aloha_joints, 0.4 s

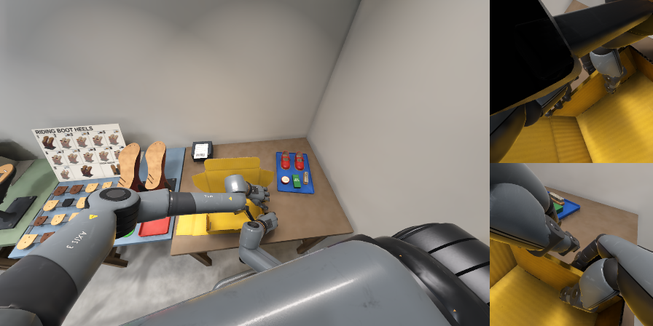R joints -21 8 -39 88 -50 -77 152, 364 -192 32, 46 2 -89, -5 -100 -5, 6, tips 17 31 124, 24 55 124, 6 53 124, -13 56 120. L joints 62 12 -103 78 52 -27 -5, 438 -163 80, 24 8 -97, 14 98 11, 0, tips 67 -95 79, 27 -81 105, 6 -83 110, -16 -79 105. Torso joints 837. Base. Head -17 52. Camera 116 -21 805, 60 -19 -78, -30 -95 0
[1.081, 0.215, -1.792, 1.361, 0.912, -0.467, -0.082, 0.00, 0.067, -0.095, 0.079, 0.027, -0.081, 0.105, 0.006, -0.083, 0.110, -0.016, -0.079, 0.105, -0.362, 0.138, -0.675, 1.533, -0.867, -1.337, 2.658, 0.06, 0.017, 0.031, 0.124, 0.024, 0.055, 0.124, 0.006, 0.053, 0.124, -0.013, 0.056, 0.120, 0.837, 0.000, 0.000, 0.000, -0.301, 0.902]

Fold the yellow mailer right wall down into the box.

[1.087, 0.174, -1.819, 1.293, 0.971, -0.484, -0.112, 0.00, 0.067, -0.095, 0.079, 0.027, -0.081, 0.105, 0.006, -0.094, 0.117, -0.016, -0.080, 0.106, -0.356, 0.136, -0.671, 1.530, -0.857, -1.336, 2.649, 0.07, 0.017, 0.030, 0.124, 0.024, 0.056, 0.124, 0.006, 0.054, 0.124, -0.013, 0.057, 0.120, 0.836, 0.000, 0.000, -0.001, -0.298, 0.900]
